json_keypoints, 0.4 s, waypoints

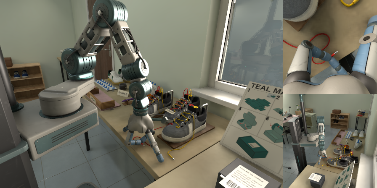R 240 -249 -1, 0 0 -100, -95 30 0, 0, tips 0 -8 127, 126 0 136, 0 9 127, -126 0 136. Base. Camera -229 -583 456, 77 54 -35, 58 -82 0
{"arm": {"points": [240.8, -249.1, 118.6, 249.9, -252.3, -1.4, 230.8, -246.3, -1.3], "thumb": [0.0, -7.6, 127.0], "index": [125.8, 0.0, 136.4], "middle": [0.0, 8.8, 126.8], "ring": [-126.0, 0.0, 136.2]}, "base": [0.0, 0.0, 0.000]}

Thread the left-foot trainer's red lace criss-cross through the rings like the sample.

{"arm": {"points": [262.3, -271.2, 186.0, 281.3, -276.5, 67.2, 262.2, -270.8, 65.6], "thumb": [0.0, -3.6, 124.2], "index": [114.2, 0.0, 145.8], "middle": [0.0, 3.7, 122.9], "ring": [-114.6, 0.0, 145.5]}}
